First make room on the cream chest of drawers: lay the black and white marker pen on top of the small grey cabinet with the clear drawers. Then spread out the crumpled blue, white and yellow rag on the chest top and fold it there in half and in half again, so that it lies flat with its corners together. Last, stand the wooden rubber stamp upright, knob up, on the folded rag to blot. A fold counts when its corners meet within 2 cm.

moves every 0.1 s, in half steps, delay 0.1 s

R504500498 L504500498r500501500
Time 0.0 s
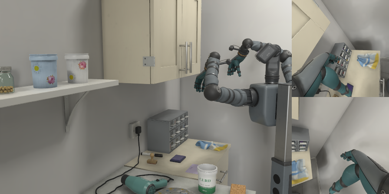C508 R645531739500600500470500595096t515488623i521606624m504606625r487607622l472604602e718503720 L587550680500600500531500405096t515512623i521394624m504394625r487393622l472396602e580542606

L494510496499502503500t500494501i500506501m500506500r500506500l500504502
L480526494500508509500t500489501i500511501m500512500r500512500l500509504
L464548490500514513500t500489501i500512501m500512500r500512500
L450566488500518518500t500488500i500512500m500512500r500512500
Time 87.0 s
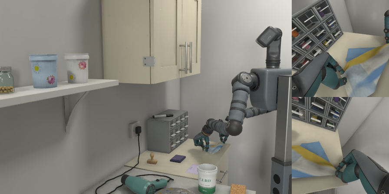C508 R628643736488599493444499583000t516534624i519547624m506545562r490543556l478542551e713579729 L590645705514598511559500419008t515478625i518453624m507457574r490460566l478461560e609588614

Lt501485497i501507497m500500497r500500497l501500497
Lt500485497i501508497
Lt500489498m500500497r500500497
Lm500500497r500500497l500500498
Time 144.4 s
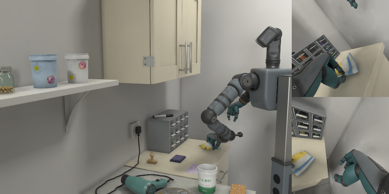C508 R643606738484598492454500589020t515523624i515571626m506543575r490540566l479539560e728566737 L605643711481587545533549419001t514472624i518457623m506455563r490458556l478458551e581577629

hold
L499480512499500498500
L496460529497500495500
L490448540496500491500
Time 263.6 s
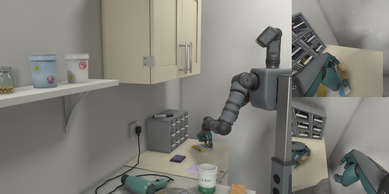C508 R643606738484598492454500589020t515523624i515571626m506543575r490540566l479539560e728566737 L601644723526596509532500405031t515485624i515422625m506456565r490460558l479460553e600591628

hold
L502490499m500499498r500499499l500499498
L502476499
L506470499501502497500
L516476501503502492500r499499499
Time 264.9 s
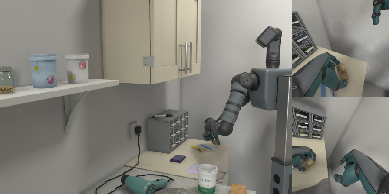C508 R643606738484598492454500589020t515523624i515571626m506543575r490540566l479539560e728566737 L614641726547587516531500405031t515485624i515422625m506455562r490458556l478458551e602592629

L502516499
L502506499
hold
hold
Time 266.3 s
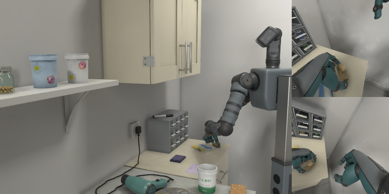C508 R643606738484598492454500589020t515523624i515571626m506543575r490540566l479539560e728566737 L614644726547587516531500405038t515489624i515417625m506456564r490458557l478459552e602593629

Lm500500506r500501505l501501504
Lm500500505r500500504l500500503
Lm500501504r500500504l500500502
Lr500500502l500500502
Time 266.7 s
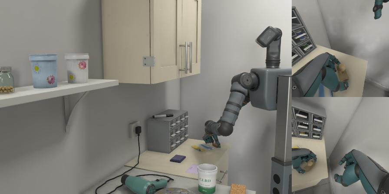C508 R643606738484598492454500589020t515523624i515571626m506543575r490540566l479539560e728566737 L614644726547587516531500405040t515491624i515416625m506456572r490459563l478460557e602593629

Lr500500502
L499494498m500500501
L494484496
L488472493r500500501l501501501
L482458491e486490494
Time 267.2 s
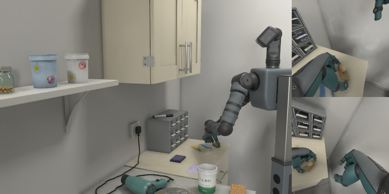C508 R643606738484598492454500589020t515523624i515571626m506543575r490540566l479539560e728566737 L614643726547587516531500405040t515491624i515416625m506456574r490460565l478460559e602592628

L475450490498502501500
L471446490499506503500
L472456493502514508500
L477478498502522513500
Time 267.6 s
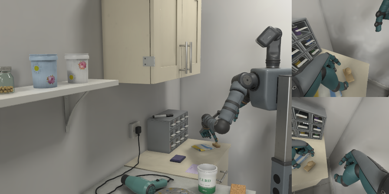C508 R643606738484598492454500589020t515523624i515571626m506543575r490540566l479539560e728566737 L608633724547587515530500404040t515491624i515416625m506456574r490460566l479461560e596589627

L479494501502528517500
L481500502501530520500
L483500502501530520500
L484500499502530519500
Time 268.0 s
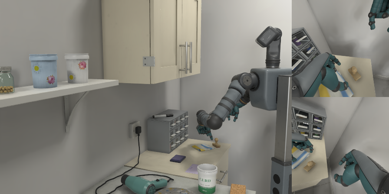C508 R643606738484598492454500589020t515523624i515571626m506543575r490540566l479539560e728566737 L602630724538592507510504401040t515491624i515416625m506456574r490460566l479461560e587583630

L482500500502532519500
L482502500501532520500
L483500502501530520500
L485500501502530517500
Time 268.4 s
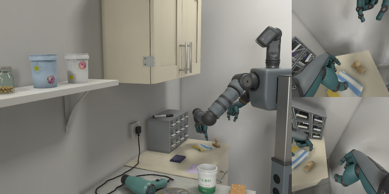C508 R643606738484598492454500589020t515523624i515571626m506543575r490540566l479539560e728566737 L597631724525597501486505401040t515491624i515416625m506456574r490460566l479461560e582580634

L484500499502530517500
L484500499502530519500
L485502501502530519500
L487506502506530517500
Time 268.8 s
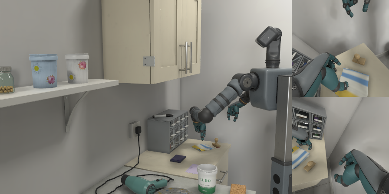C508 R643606738484598492454500589020t515523624i515571626m506543575r490540566l479539560e728566737 L593631724511599498463502407040t515491624i515416625m506456574r490460566l479461560e578577638

L490510503510530515500
L493512503512532512500
L496512506514532511500
L496514506514530511500
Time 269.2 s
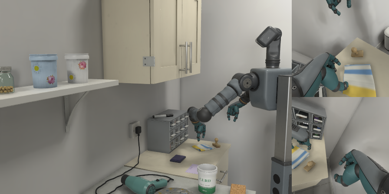C508 R643606738484598492454500589020t515523624i515571626m506543575r490540566l479539560e728566737 L589633725500600503442503419040t515491624i515416625m506456574r490460566l479461560e578577641

L495514504512530512500
L495514503513532514500
L495512504515532513500
L495514504514532511500
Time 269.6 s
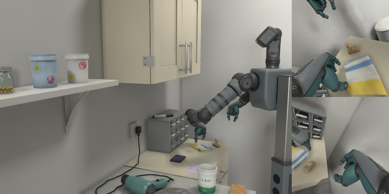C508 R643606738484598492454500589020t515523624i515571626m506543575r490540566l479539560e728566737 L588637727494599514424505435040t515491624i515416625m506456574r490460566l479461560e578578643

L495514504514530511500
L495512504514528511500
L495510504511526508500
L496508502508520507500
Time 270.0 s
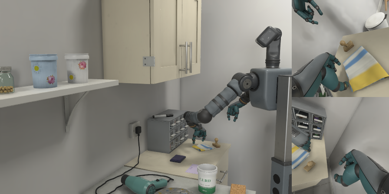C508 R643606738484598492454500589020t515523624i515571626m506543575r490540566l479539560e728566737 L586640729491596527411504454040t515491624i515416625m506456574r490460566l479461560e579580645

L498504501504510505500
L502502499501504502500
hold
hold
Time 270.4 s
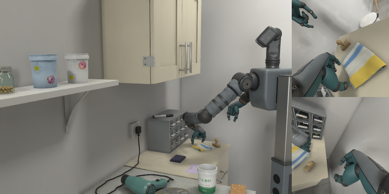C508 R643606738484598492454500589020t515523624i515571626m506543575r490540566l479539560e728566737 L585641730491595531407503464040t515491624i515416625m506456574r490460566l479461560e580580647

Lt501497500i506503500
hold
Li505502500
hold
hold
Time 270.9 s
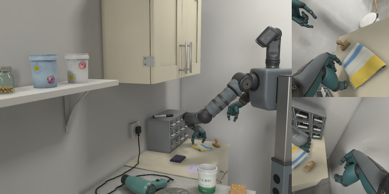C508 R643606738484598492454500589020t515523624i515571626m506543575r490540566l479539560e728566737 L585641730491595531407503464036t515488624i521418625m506456574r490460566l479461560e580580647

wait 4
L501504497503502496500
L501510497504504494500
L503512496502504495500
L502510499
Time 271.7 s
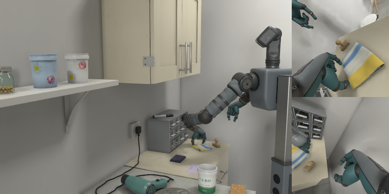C508 R643606738484598492454500589020t515523624i515571626m506543575r490540566l479539560e728566737 L585643730494594532406506465036t516488624i521418625m506456574r490460566l479461560e580581648

L502508499
L504506498
L504504498
Lt499500500
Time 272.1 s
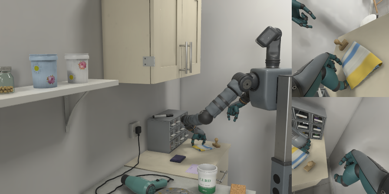C508 R643606738484598492454500589020t515523624i515571626m506543575r490540566l479539560e728566737 L585644730495594533406507466036t515488624i521418625m506456574r490460566l479461560e581582649

Lt498499500
hold
Lt498499500i500491500
hold
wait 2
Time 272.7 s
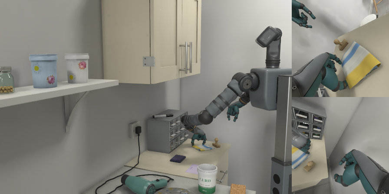C508 R643606738484598492454500589020t515523624i515571626m506543575r490540566l479539560e728566737 L585645730495594532406506466038t513487624i521412626m506456574r490460566l479461560e581582649

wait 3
Lt500501500
Lt501501500
hold
hold
L504494498t500501500
L504488498t499500500
L502482499t501500500
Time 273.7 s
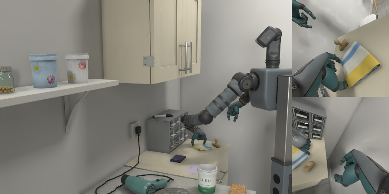C508 R643606738484598492454500589020t515523624i515571626m506543575r490540566l479539560e728566737 L586644730495594532406507466040t513488624i521410626m506456574r490460566l479461560e581582649

L501478497t502500500
L501476497
L504476498t502500500
L504486498
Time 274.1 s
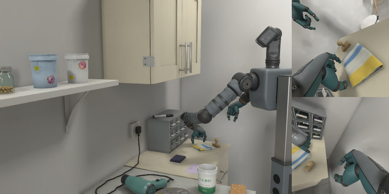C508 R643606738484598492454500589020t515523624i515571626m506543575r490540566l479539560e728566737 L585639730495594532406507466040t514488624i521410626m506456574r490460566l479461560e580580648

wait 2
L502498499
Li500508500
Li500509500
hold
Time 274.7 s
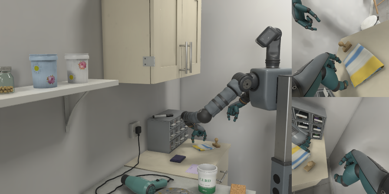C508 R643606738484598492454500589020t515523624i515571626m506543575r490540566l479539560e728566737 L585638730495595532406507466039t515488624i521411626m506456574r490460566l479461560e579580647

hold
hold
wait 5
L505512502497500499500
L507526505494502496500
